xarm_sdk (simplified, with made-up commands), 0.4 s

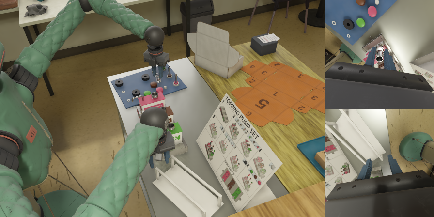R 639 -281 202, 0 0 -100, -99 -17 0, 46. L 712 238 204, 0 0 -100, 79 -61 0, 23. Camera 597 -959 1082, 8 73 -68, 99 -16 -6
right.set_servo_cartesian([639.1, -280.8, 201.8, -180.0, 0.0, -80.4])
right.set_gripper_position(354)
left.set_servo_cartesian([711.7, 237.8, 203.8, -180.0, -0.1, 52.4])
left.set_gripper_position(177)

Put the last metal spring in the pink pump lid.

right.set_servo_cartesian([639.3, -281.5, 201.3, -179.9, 0.0, -80.4])
left.set_servo_cartesian([683.2, 177.3, 197.2, -180.0, 0.1, 52.4])
left.set_gripper_position(166)
